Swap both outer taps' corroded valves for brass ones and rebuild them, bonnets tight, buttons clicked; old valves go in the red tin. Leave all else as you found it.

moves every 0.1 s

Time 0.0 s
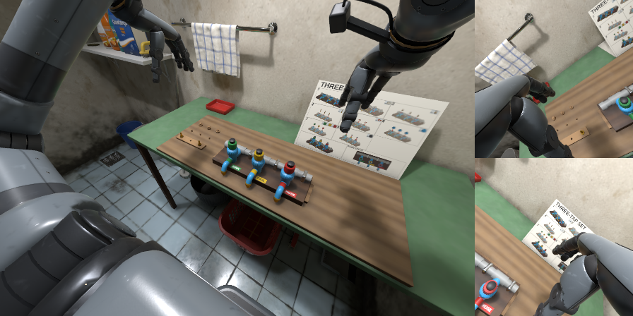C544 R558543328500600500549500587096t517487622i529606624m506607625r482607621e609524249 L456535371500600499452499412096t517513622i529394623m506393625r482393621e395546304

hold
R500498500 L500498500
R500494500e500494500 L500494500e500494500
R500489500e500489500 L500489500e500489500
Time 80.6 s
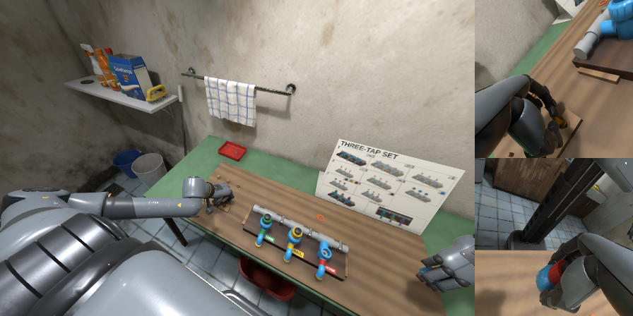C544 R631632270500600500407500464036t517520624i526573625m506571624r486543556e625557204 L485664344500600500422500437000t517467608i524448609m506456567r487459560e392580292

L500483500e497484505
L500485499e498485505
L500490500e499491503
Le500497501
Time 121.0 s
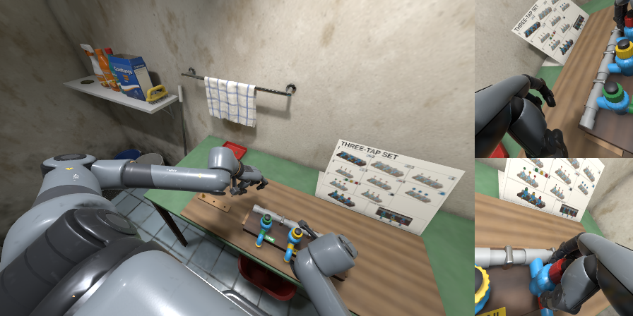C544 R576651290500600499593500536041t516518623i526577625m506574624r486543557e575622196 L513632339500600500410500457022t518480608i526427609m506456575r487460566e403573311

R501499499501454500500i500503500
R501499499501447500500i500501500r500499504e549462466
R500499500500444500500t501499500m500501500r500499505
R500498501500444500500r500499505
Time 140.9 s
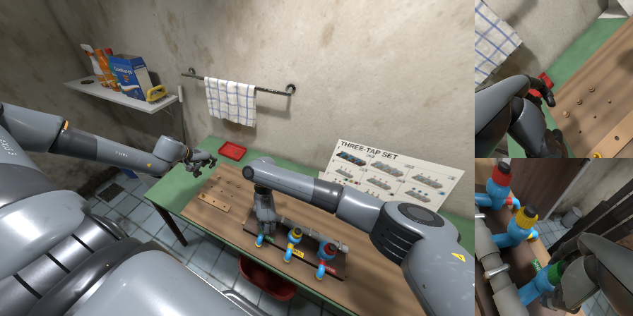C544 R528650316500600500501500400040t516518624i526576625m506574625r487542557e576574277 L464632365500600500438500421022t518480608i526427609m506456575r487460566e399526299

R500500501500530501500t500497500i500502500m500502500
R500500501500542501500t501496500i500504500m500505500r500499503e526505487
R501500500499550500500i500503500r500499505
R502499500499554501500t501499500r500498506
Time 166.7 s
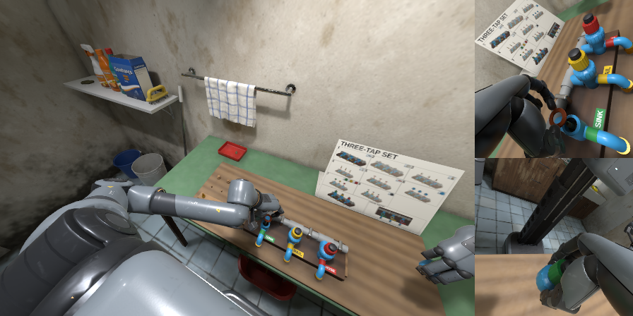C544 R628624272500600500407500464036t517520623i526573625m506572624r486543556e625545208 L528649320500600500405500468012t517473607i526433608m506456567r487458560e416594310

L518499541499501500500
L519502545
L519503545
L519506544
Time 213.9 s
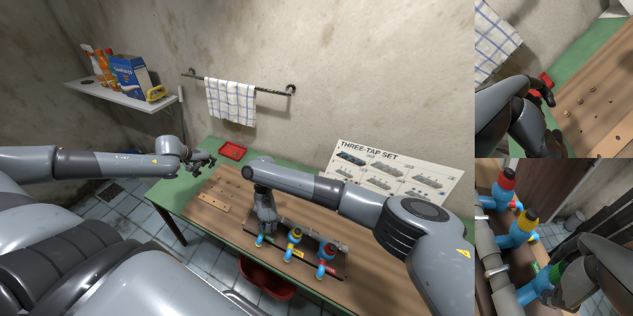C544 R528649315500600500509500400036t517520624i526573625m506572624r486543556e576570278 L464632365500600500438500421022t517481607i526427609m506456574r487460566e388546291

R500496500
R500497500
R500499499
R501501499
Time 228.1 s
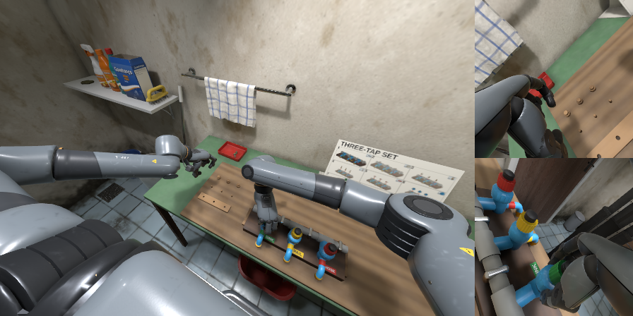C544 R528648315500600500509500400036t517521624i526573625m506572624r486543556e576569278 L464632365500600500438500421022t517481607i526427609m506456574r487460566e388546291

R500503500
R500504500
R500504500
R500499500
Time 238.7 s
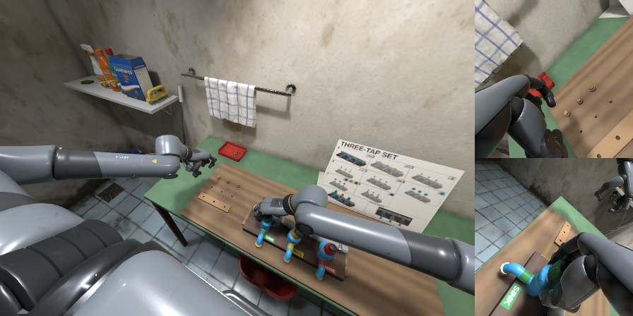C544 R528650316501600499413501550036t517520624i526573625m506572624r486543556e611572249 L464632365500600500438500421022t517481607i526427609m506456574r487460566e388546291

R500501498501544501500i500489498m499492498
R500501499501549500500i500489498m499491497
R500500500501551499500i500489498m499492498
R500500500501552499500i500489498m499493498
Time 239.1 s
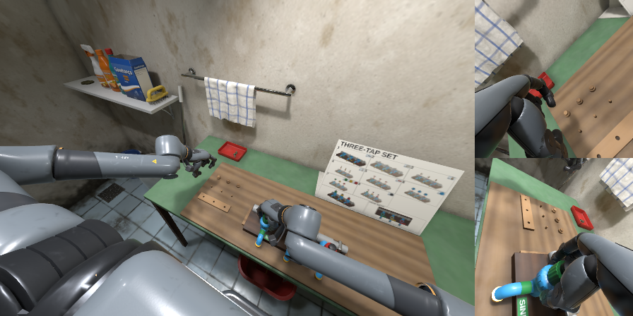C544 R528650316499600499466501594036t516520624i526573625m506571624r486543556e606595236 L464632365500600500438500421022t517481607i526427609m506456574r487460566e388546291

R500500500501552499500i500489498m499493498e463541497
R501500500500552499500i500489498m499493498
R501500500500551499500t503520496i500489498m499493498
R501500500500549499500i500489498m499493498e451525512
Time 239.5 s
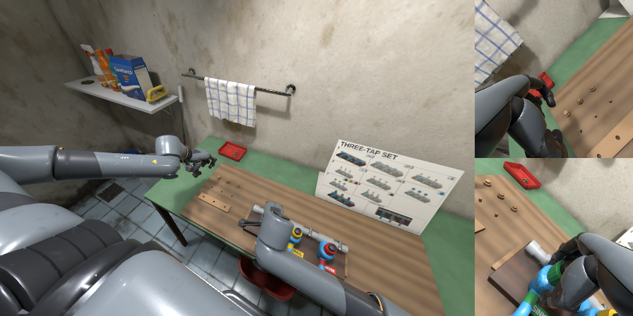C544 R528650316499600500541500591036t516520624i526573625m506571624r486543556e589611236 L464632365500600500438500421022t517481607i526427609m506456574r487460566e388546291

R500500500500541499500t503520495i500489497m499493498
R500501500499530499500i500490497m499493498
R501500500499516499500i500490498m499494498
Ri500490498m499494498
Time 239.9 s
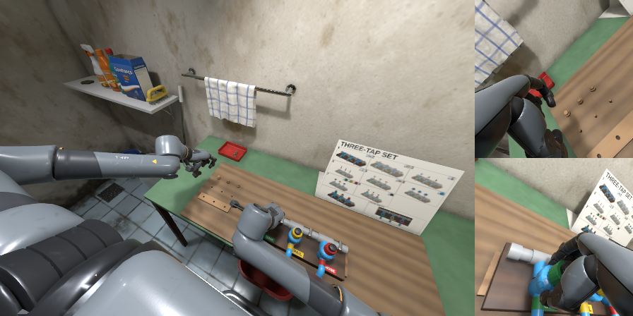C544 R528650316500600500577500564036t517519624i526573624m506571624r486543556e575616239 L464632365500600500438500421022t517481607i526427609m506456574r487460566e388546291

R500500500500501500500
hold
R501500500
Rt502514498i500493499m499495499
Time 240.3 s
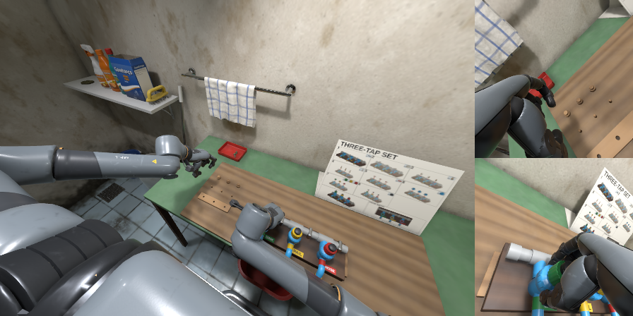C544 R528650316500600500578500563036t517520624i526573624m506571623r486543556e574616239 L464632365500600500438500421022t517481607i526427609m506456574r487460566e388546291

R501500500500499500500t500504500i500498500m500499500
R500500500500497500500t500499500i500501500m500501500
R500500500500492500500t500499500i500501500m500502500
R500500500500486500500t500499500i500502500m500502500
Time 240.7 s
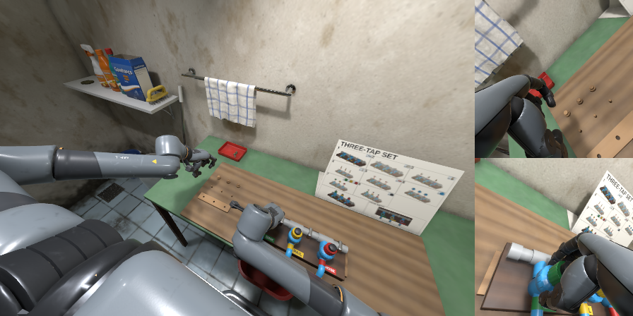C544 R528650316500600500574500567040t517517624i526574625m506572624r486543556e576616239 L464632365500600500438500421022t517481607i526427609m506456574r487460566e388546291

R500500500500474500500t500498500i500503500m500503500e530488496
R500500500500462500500t500496499i500505500m500505500r500499502
R501500500500452500500i500503500m500505500r500499505
R501499500500446500500t500498500i500502500r500499505e550467492
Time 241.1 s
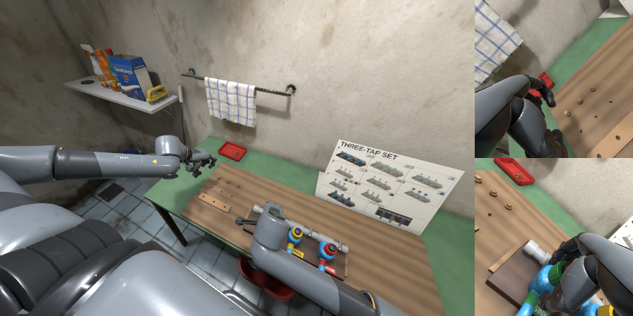C544 R528650316501600500530500595047t517514623i526578625m506577624r487542558e592609236 L464632365500600500438500421022t517481607i526427609m506456574r487460566e388546291

R500498500500444500500t500501500m500502501r500499505
R500499500500444501500t500501500r500499505
R499499501500445501500t500501500r500499504e533447514
R499498501500446501500r500499503
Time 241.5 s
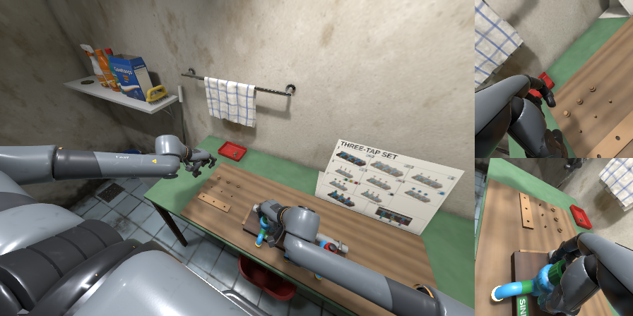C544 R527650316501600500450501586048t517514623i526579625m506579625r487541565e608590238 L464632365500600500438500421022t517481607i526427609m506456574r487460566e388546291

R500497502500452501500r500499502
R501498502500459501500
R501499502500462500500e493459532
R500499502500463500500
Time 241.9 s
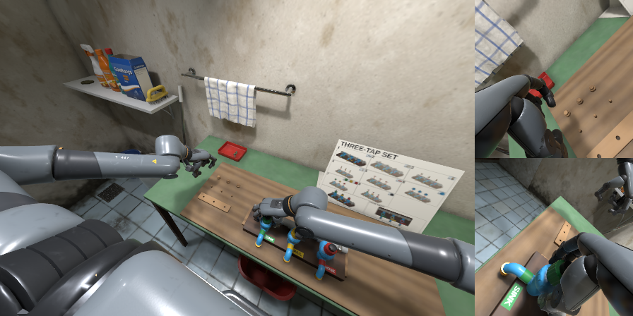C544 R528650316501600501407501538048t517514623i526579625m506579625r487540566e611568252 L464632365500600500438500421022t517481607i526427609m506456574r487460566e388546291

R499499500499462500500
R498499500499459500500
R498499499499452500500
R498499499499446500500
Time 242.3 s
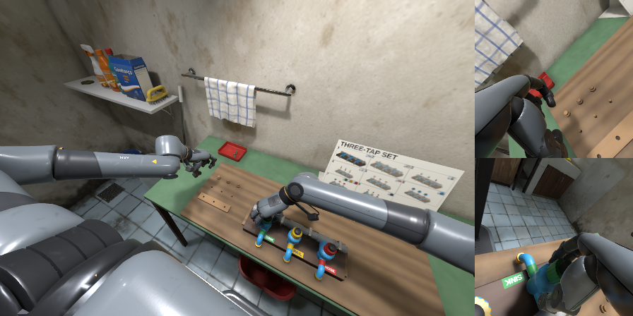C544 R528650316501600501403501476048t517514623i526579625m506579625r487540566e602569261 L464632365500600500438500421022t517481607i526427609m506456574r487460566e388546291

R497500499499444499500e458505533
R497500499499443499500
R498499499500443499500
R499500498500445499500e458497523
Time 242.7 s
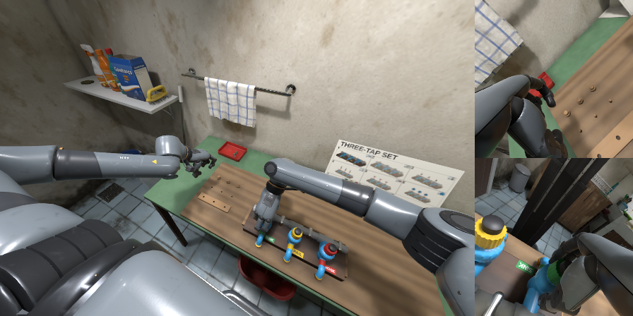C544 R528650316499600501453500412048t517514623i526579625m506579625r487540566e585571273 L464632365500600500438500421022t517481607i526427609m506456574r487460566e388546291

R499500498500449498500
R499499499500459498500
R500500499499478499500
R500500499499493499500
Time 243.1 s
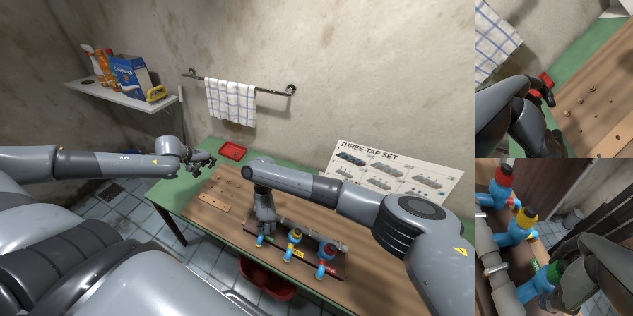C544 R527650316500600500507500400048t517514623i526579625m506579625r487540566e574570278 L464632365500600500438500421022t517481607i526427609m506456574r487460566e388546291

hold
hold
R500500500500501500500t500504500i500496500m500495500
R500500500500502500500t500505500i500495500
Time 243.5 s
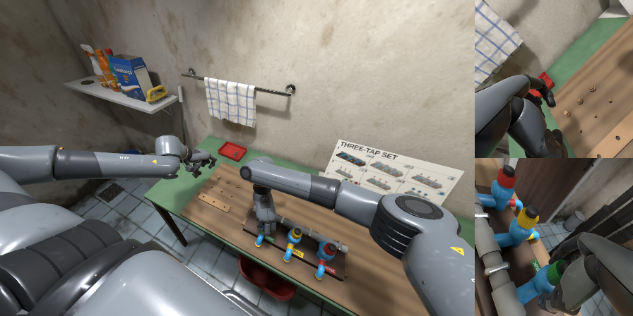C544 R527650316500600500508499400047t517515623i526578625m506578625r487540566e574570279 L464632365500600500438500421022t517481607i526427609m506456574r487460566e388546291

R500500500500504500500m500495500
R500500500500507500500t500504500i500499500m500496500e504498499
R501500500500513500500i500498500m500498500
R500500500500520500500t501510498i500494499m500496498r500500498
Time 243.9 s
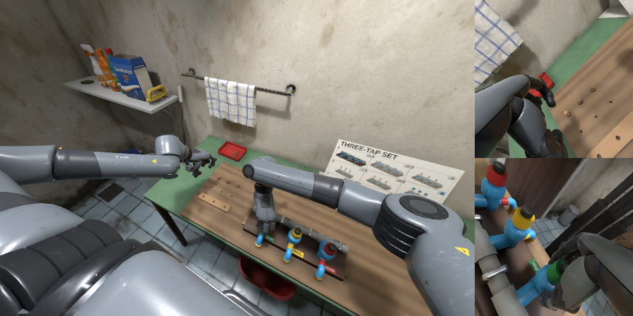C544 R527650316500600500497500400039t516519624i526575625m506573625r487540566e576569278 L464632365500600500438500421022t517481607i526427609m506456574r487460566e388546291

R500500500500531501500t502517496i499491498m500493497r500500497
R500500500500542501500t502518496i499491498m500492497e529502486
R501499500500550501500t502519496i499489498m500491498r500500497
R501499500500554501500r500500497e542500475
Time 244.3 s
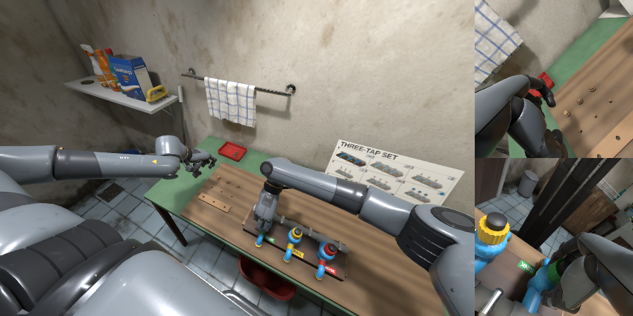C544 R527651316501600500442500418036t516521623i526574624m506572624r487540563e587571272 L464632365500600500438500421022t517481607i526427609m506456574r487460566e388546291

R501499500500555501500
R501499500500554501500r500500497e540494470
R501499501500552501500t502517497i499490499m500493498
R501499501501548501500t502516497i499491499r500501497
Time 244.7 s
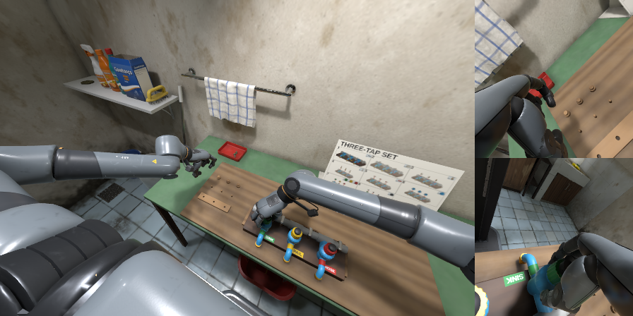C544 R528650316501600499401501485035t516521623i526574625m506571624r487540560e603569261 L464632365500600500438500421022t517481607i526427609m506456574r487460566e388546291

R501499500501544501500t502515497m500494498
R500499499500540501500t502513498i499493499m500495499r500501498e517499479
R500499499500537501500t502511498m500496499r500501499e514519473
R499499499500538501500t501509499i500494499r500501499
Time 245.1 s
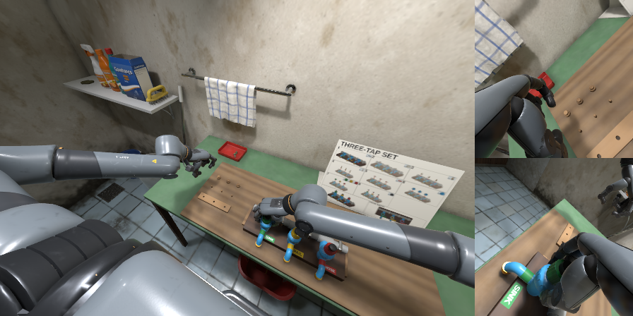C544 R528650316501600499411501545036t517520624i526574625m506571625r487541557e611569250 L464632365500600500438500421022t517481607i526427609m506456574r487460566e388546291

R499500498500541501500t501508499i500495499m500497499r500501499
R499500498501545500500t502507499i500496499m500498499
R499501499501550500500
R500501499500554500500
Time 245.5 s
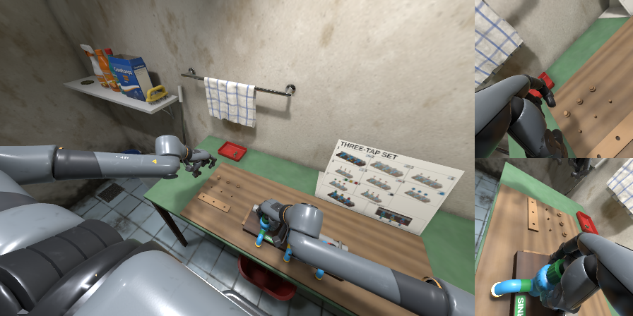C544 R528650316500600499458501591037t516519624i526574625m506572624r486542556e608591238 L464632365500600500438500421022t517481607i526427609m506456574r487460566e388546291

R500501499500556500500t503510498i500495499m500496499e462548494
R499501500500557499500t503514498i499493499m500494499
R499501500500557499500t503516497i499491499
R499501500500554499500t503518496m500494498e446530512
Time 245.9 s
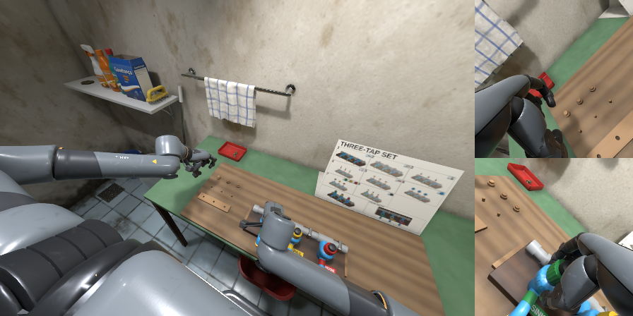C544 R528650316499600500539501592036t516519623i526573625m506571624r486542556e590610237 L464632365500600500438500421022t517481607i526427609m506456574r487460566e388546291

R499501500500544499500t503516497i499493499
R499501500499531499500t503514498i500494499m500496499
R499501500499516499500t503512498i500495499m500497499
Rt503510499i500496499m500498500
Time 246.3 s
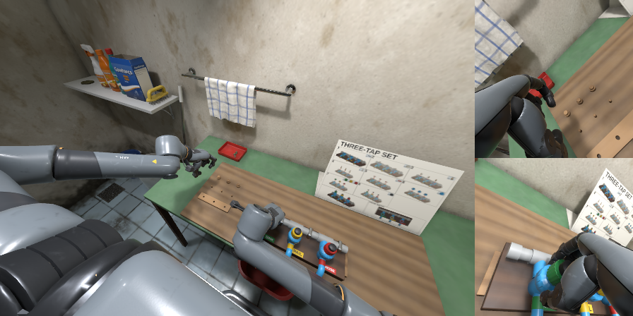C544 R528650316499600501577500564036t516519623i526573625m506571624r486542556e576616240 L464632365500600500438500421022t517481607i526427609m506456574r487460566e388546291

R500501501499501499500t504509499
R500501501t503508499i500496499
R500500500500500500500t503509499m500498499
hold
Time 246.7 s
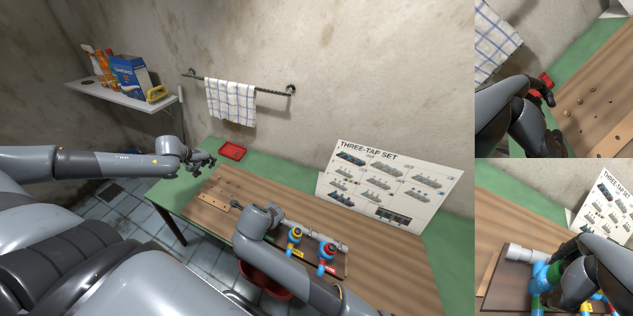C544 R528650316500600501578500563037t516519624i526573625m506571625r486542556e576616240 L464632365500600500438500421022t517481607i526427609m506456574r487460566e388546291

hold
hold
R499501501499499499500t502507499i500497500m500499500
R500501500499497499500t501503500i500499500
